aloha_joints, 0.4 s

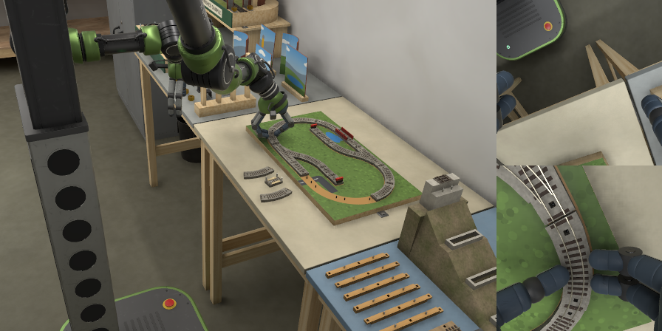R joints -46 26 47 -43 -64 -95, 509 124 877, 2 -1 -100, -92 38 -2, 16, tips 0 -17 129, 12 16 131, -12 16 131. L joints -5 -37 128 -37 -75 -110, 262 271 974, 0 0 -100, 50 87 0, 116, tips 0 67 145, 12 -66 146, -12 -66 146. Torso joints 809. Base. Camera -168 -1045 1663, 38 74 -55, 90 -43 4
[-0.093, -0.647, 2.236, -0.653, -1.316, -1.922, 0.92, 0.000, 0.067, 0.145, 0.012, -0.066, 0.146, -0.012, -0.066, 0.146, -0.805, 0.459, 0.828, -0.752, -1.117, -1.659, 0.12, 0.000, -0.017, 0.129, 0.012, 0.016, 0.131, -0.012, 0.016, 0.131, 0.809, 0.000, 0.000, 0.000]

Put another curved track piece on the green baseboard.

[-0.093, -0.646, 2.236, -0.653, -1.316, -1.923, 0.92, 0.000, 0.067, 0.145, 0.012, -0.066, 0.146, -0.012, -0.066, 0.146, -0.805, 0.466, 0.805, -0.758, -1.105, -1.647, 0.01, 0.000, -0.011, 0.126, 0.012, 0.011, 0.128, -0.012, 0.012, 0.129, 0.809, 0.000, 0.000, 0.000]
